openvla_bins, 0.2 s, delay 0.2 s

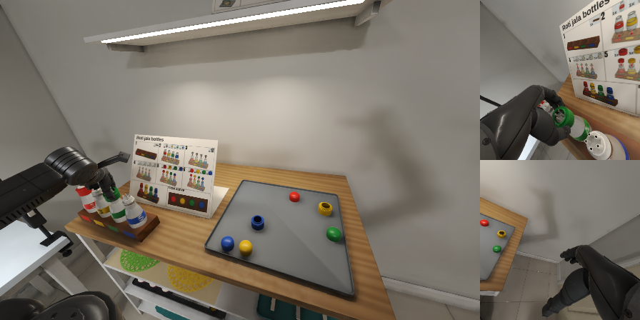R 381 12 136, 7 87 49, 63 -42 65, 96, tips 15 -12 123, 21 106 124, 4 106 125, -13 107 122, -28 104 102. L -446 112 598, -2 80 60, 58 50 -64, 37, tips 15 -21 124, 24 -73 125, 7 -74 125, -10 -43 56, -22 -41 51. Base. Camera 512, -7 -87 -49

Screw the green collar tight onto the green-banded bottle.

128 128 128 128 128 128 255 128 128 128 128 128 128 128 128 128 128 128 128 128 128 128 128 131 129 118 132 122 61 128 128 128 128 128 128 128 128 128 128 128 128 128 128 128 128 128 128
